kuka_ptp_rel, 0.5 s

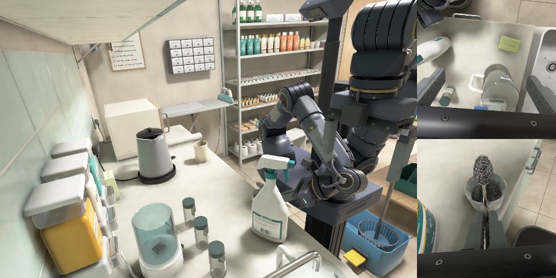R joints -69 72 5 73 -43 101 -31, 302 139 56, 39 -71 -58, -88 -48 1, 6. L joints -9 0 -16 73 -21 103 -12, 358 383 332, 0 0 -100, 0 100 0, 110. Torso joints 496. Camera 751 599 547, -36 -85 -39, -90 42 -7

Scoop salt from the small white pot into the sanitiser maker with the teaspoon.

R: PTP_REL {A1 -0.56, A2 -0.74, A3 -0.27, A4 1.00, A5 -0.60, A6 -0.56, A7 0.48}
R: GRIP(0.4)
